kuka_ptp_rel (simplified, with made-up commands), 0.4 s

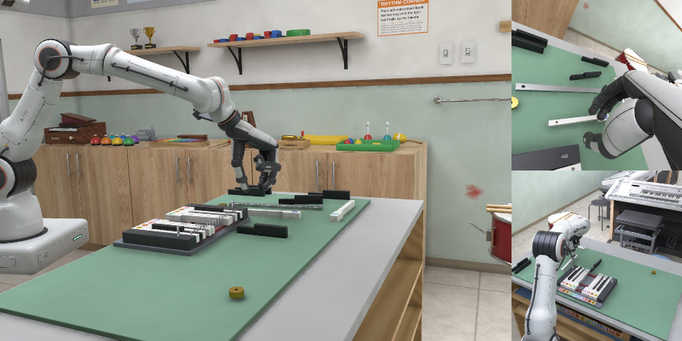R joints -3 26 85 20 51 -73, 734 135 110, 1 0 -100, 73 68 1, 36, tips 21 38 176, 34 95 178, 9 95 178, -15 57 94, -30 55 85. Torso joints 385. Base. Camera 999 -1211 387, -19 97 -17, 98 18 -4

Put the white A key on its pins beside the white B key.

PTP_REL {A1 0.53, A2 15.90, A3 -24.73, A4 -7.11, A5 28.06, A6 -27.53}
GRIP(35.9)
